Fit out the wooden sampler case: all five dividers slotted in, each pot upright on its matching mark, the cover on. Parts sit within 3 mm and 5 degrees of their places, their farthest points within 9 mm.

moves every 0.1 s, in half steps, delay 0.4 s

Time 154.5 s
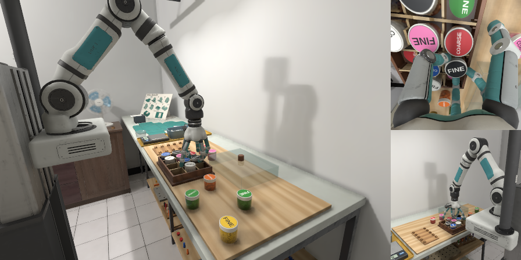C514 R499584449500600500591500459044t500470647i589471645m518524647r483524646l411471645e444438426

R498460500500502500500i513496493r496505500l485495491
R500456510500514500500i513496492l485495490
R505464526500526500500i511496492m501502499l487495490
R509476548500532500500i510496492l490497493
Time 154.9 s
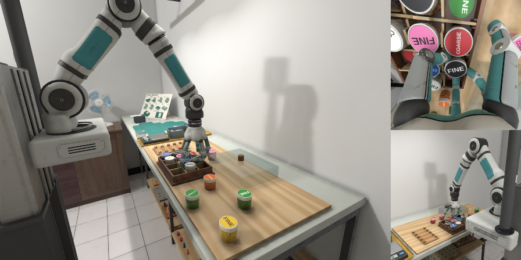C514 R499582449500600500591500459050t500466647i592471644m519527647r481526646l408470643e443437426

R514484566500534500500i509497493l494498495
R514492574500534500500i505498496l497499497
R514494578500536500500i503499498
R514496580502536500500
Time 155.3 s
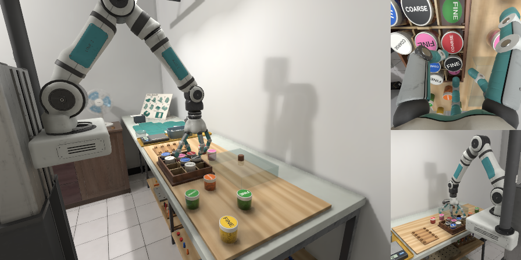C514 R500575455500600500583500444058t500462647i607465634m522530646r479530646l391464632e439435427

R514498580502536500500
R514502578502536500500
R514506576500536500500i501500499
R512510568500534500500
